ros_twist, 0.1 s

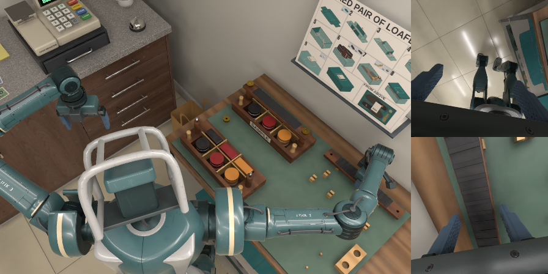R 299 -745 56, 8 -12 -99, -61 78 -14, 62. L 356 216 344, 0 0 -100, 0 -100 0, 110. Base. Camera -295 -151 1254, 55 0 -83, -1 -100 0

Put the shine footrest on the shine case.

right_twist: {linear: {x: -0.007, y: 0.000, z: -0.051}, angular: {x: 0.31, y: 0.19, z: 0.01}}
right_gripper: {position: 0.062}
left_twist: {linear: {x: 0.000, y: 0.000, z: 0.000}, angular: {x: 0.00, y: 0.00, z: 0.00}}
left_gripper: {position: 0.110}
cmd_vel: {linear: {x: 0.000, y: 0.000}, angular: {z: 0.00}}
